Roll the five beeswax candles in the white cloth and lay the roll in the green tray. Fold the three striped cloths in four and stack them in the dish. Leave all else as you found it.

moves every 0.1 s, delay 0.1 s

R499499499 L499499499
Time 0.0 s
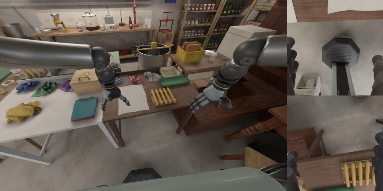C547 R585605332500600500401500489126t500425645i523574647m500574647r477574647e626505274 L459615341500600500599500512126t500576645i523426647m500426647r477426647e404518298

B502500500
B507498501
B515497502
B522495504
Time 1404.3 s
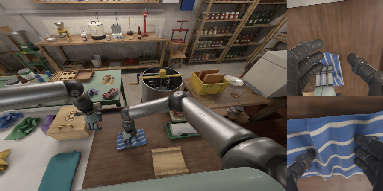C547 R477688318498600500402498481067t500457645i523540647m500541647r477541647e544583321 L426646326500600500506500600040t500530645i523472647m500472647r477472647e376547282

Rt500495500i500508500m500506500r500506500
R501502498t500495500i500508500
Rt500495500i500507500m500505500r500505500
hold
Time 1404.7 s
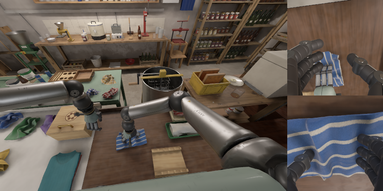C547 R477688317498600500402498481075t500453645i523546647m500546647r477546647e544583321 L426646326500600500506500600040t500530645i523472647m500472647r477472647e376547282

Rt500495500i500506500m500504500r500504500
Rr500504500
Rt500494500i500506500m500505500r500506500
hold
R501503499t500493499i500506499m500506499r500506499
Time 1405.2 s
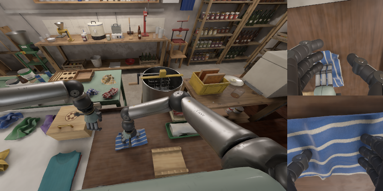C547 R477688317498600500402498481084t500449645i523551647m500550647r477550647e544583321 L426646326500600500506500600040t500530645i523472647m500472647r477472647e376547282

Ri500504500
R502502499t500492499i500505500m500506499r500506499
Rm500504500
Rt500493499i500505500r500505500
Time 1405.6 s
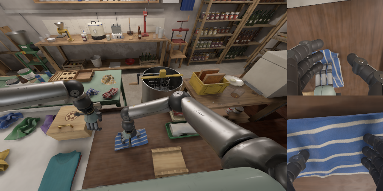C547 R477688317498600500402498481095t500444644i523555646m500555646r477555646e544584321 L426646326500600500506500600040t500530645i523472647m500472647r477472647e376547282

Rt500495500m500500501r500501501
R501502499t500494500i500506500m500500501
hold
hold
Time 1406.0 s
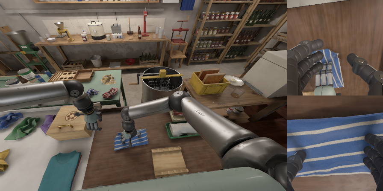C547 R477688317498600500402498481101t500439644i523558647m500557647r477558646e544584321 L426646326500600500506500600040t500530645i523472647m500472647r477472647e376547282

Rt500498500
Rt500499500
Rt500502501
Rt500507501i500498500m500498500r500498500
Rt500511502i500495501m500496501r500496501
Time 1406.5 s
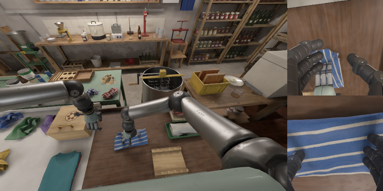C547 R477688317498600500402498481101t500438645i523561647m500557647r477557647e544584321 L426646326500600500506500600040t500530645i523472647m500472647r477472647e376547282

Rt500512502i500494501r500495501
Rt500510501
Rm500497500
Rt500505500i500498500r500498500
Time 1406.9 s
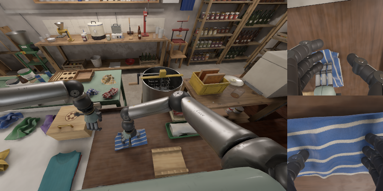C547 R477688317498600500402498481091t500446646i523557647m500555647r477554647e544583321 L426646326500600500506500600040t500530645i523472647m500472647r477472647e376547282

Rt500502500
Rt500501500i500499500
R501499499t500499500
R502500499m500499500
R502500499
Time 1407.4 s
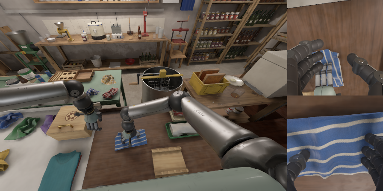C547 R477688317498600500402498481089t500447645i523557647m500553647r477554647e544583321 L426646326500600500506500600040t500530645i523472647m500472647r477472647e376547282

R502497499500500499500
R501494499t500499500
R500492499
R499493498t500503500i500498500m500498500r500498500
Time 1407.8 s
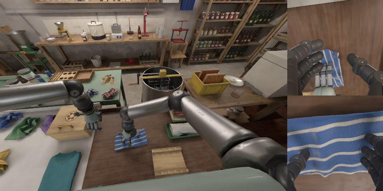C547 R477686317499600500402499481090t500446645i523556647m500553647r477553647e544582321 L426646326500600500506500600040t500530645i523472647m500472647r477472647e376547282

R499494498t500500499i500500499m500499500r500500499
R499496499t500503500i500497500m500496500r500497500
Rt500506500i500494500m500496500r500494500
R501499499t500508500i500491500m500496500r500495500
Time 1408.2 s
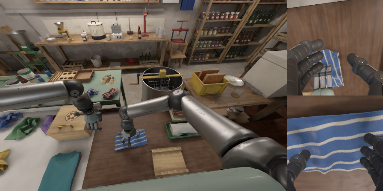C547 R476684317499600500402499481085t500448645i523554647m500550647r477551647e544582321 L426646326500600500506500600040t500530645i523472647m500472647r477472647e376547282

Ri500489500m500496500r500496500
Rt500500499i500496500m500495500r500496500
Rt500499500i500495500r500495500
Rt500499500m500496500r500496500
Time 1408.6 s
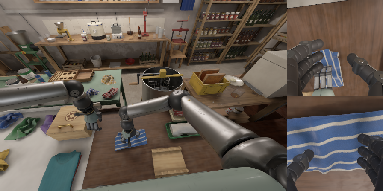C547 R476684317499600500402499481076t500452645i523545647m500545647r477545647e544582321 L426646326500600500506500600040t500530645i523472647m500472647r477472647e376547282

Rt500502500
Rt500500499i500499500m500500499r500500499
Rt500507500i500496500m500496500r500496500
R501498499t500502500i500499500m500499500r500499500
R501497499t500505500i500498500m500497500r500498500
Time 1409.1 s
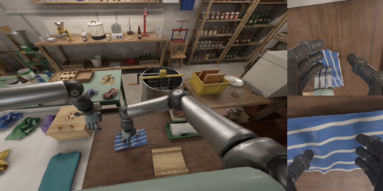C547 R476684317499600500402499481069t500455645i523541647m500542647r477541647e544582321 L426646326500600500506500600040t500530645i523472647m500472647r477472647e376547282

R500495500t500500501i500502500m500501500r500501500
R500494500t500502500i500498500m500498500r500498500
R500495499t500505500i500494500m500495500r500495500
R500497499t500508500i500491500m500491500r500491500
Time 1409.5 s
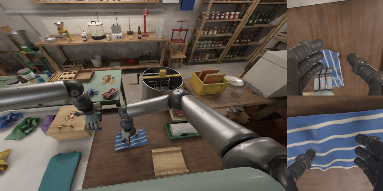C547 R476682317499600500402499481066t500457645i523540647m500541647r477540647e544581322 L426646326500600500506500600040t500530645i523472647m500472647r477472647e376547282

Rt500511500i500490500m500489500r500490500
Rt500503500i500499500m500498500r500498500
Rt500509498i500496499m500496499r500496499
Rt500502500i500498500m500498500r500498500
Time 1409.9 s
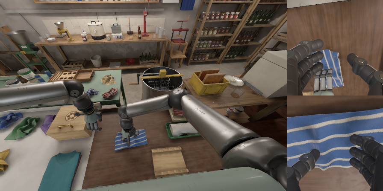C547 R476682317499600500402499481051t500465645i523534647m500533646r477533646e543581322 L426646326500600500506500600040t500530645i523472647m500472647r477472647e376547282

Rt500501500i500499500m500499500r500499500
Rt500507499i500496500m500496500r500496500
Rt500501500i500499500m500499500r500499500
Rt500504500i500497500m500498500r500498500
Rt500499500i500499500
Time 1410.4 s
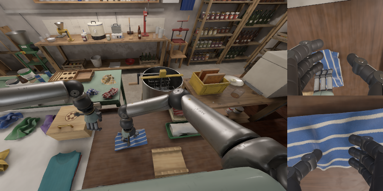C547 R476682317499600500402499481043t500470644i523530647m500530646r477530646e543581322 L426646326500600500506500600040t500530645i523472647m500472647r477472647e376547282

hold
Rt500499500
hold
R501500499
R501502499
R501504499
R501507499
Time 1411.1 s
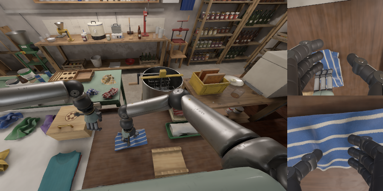C547 R476683317499600500402499481043t500469644i523530647m500530646r477530646e543581321 L426646326500600500506500600040t500530645i523472647m500472647r477472647e376547282

R501509499
R501507499
R501504499500500501500
R501502499
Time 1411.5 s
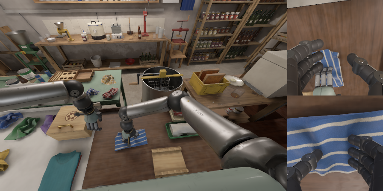C547 R476686317499600500402499481043t500469644i523530647m500530646r477530646e543583321 L426646326500600500506500600040t500530645i523472647m500472647r477472647e376547282

hold
hold
R501500499
R501501499
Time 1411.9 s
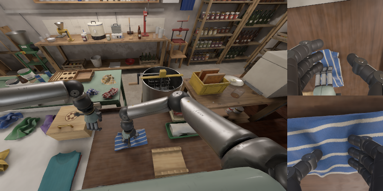C547 R476687317498600500402498481043t500469644i523530647m500530646r477530646e543583321 L426646326500600500506500600040t500530645i523472647m500472647r477472647e376547282

R501502499
R501503499
R501503499
R501504499i500501500m500501500
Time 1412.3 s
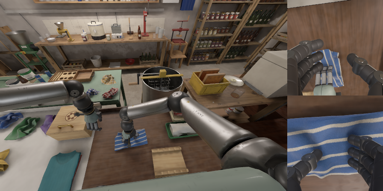C547 R476688317498600500402498481043t500469644i523529646m500529646r477529646e543584320 L426646326500600500506500600040t500530645i523472647m500472647r477472647e376547282

Rt500500501r500501501
R502503499t500500501m500501501
Ri500502501
Rm500501501
R501503499m500502501
Rr500502501
hold
Rr500502500
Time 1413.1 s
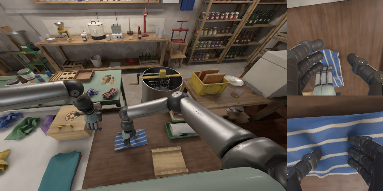C547 R476688317498600500402498481043t500469645i523530647m500529647r477529647e543584321 L426646326500600500506500600040t500530645i523472647m500472647r477472647e376547282

Rm500502500
R502503499t500502500i500499500m500499500r500499500
Rt500504500m500498500r500498500
Rt500508498i500496499m500496499r500495499
R501502499t500514497i500493499m500493499r500493499
Rt500517495i500491498m500490498r500490498
R502502499t500515495i500491498m500491498r500491498
R503502499t500512497i500492499m500491499r500491499
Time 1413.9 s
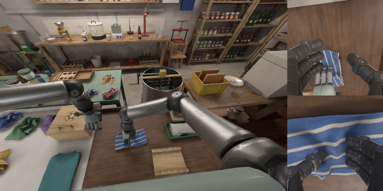C547 R475688317498600500402498481024t500481642i523523645m500522645r477522645e543584320 L426646326500600500506500600040t500530645i523472647m500472647r477472647e376547282

R503502499i500493499m500493499
R502502499500500501500r500495500
Rt500503500i500496500m500496500r500496500
R503503500t500501501
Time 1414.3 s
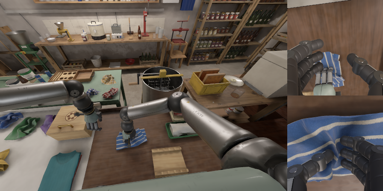C547 R475688317497600500402497481009t500490640i523516644m500515644r477515644e544584320 L426646326500600500506500600040t500530645i523472647m500472647r477472647e376547282

Ri500498501
Rt500500501m500498501r500499501
Rt500499501m500499501r500500501
Rt500497501i500500501m500500501r500501501
Rt500497502i500501501r500501501
Rt500496502m500501501r500502501
Rt500496502i500502502r500502502
hold
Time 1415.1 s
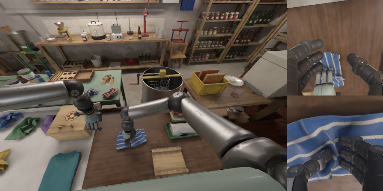C547 R475688317497600499402497481011t500486643i523515645m500514645r477513645e544584321 L426646326500600500506500600040t500530645i523472647m500472647r477472647e376547282

Rm500502501r500502501
Rt500496501i500502501m500502501r500503501
Rt500495501i500503501m500503501r500504501
Rt500492502i500506501m500506501r500507501
Rt500494502i500504501m500505501r500506501
R503504499500500499500t500489502i500508502m500509502r500510502
R503504499t500490502i500506502m500507502r500507502
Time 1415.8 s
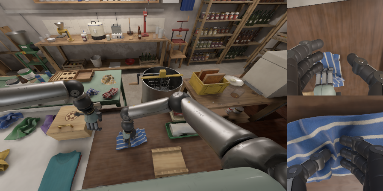C547 R476688317497600499402497481015t500484643i523517645m500516645r477516645e544584321 L426646326500600500506500600040t500530645i523472647m500472647r477472647e376547282

R503504499t500486502i500511502m500511502r500511502
Rt500489502i500508502m500509502r500509502
R503505499t500485502i500512502m500512502r500513502
Rr500510502
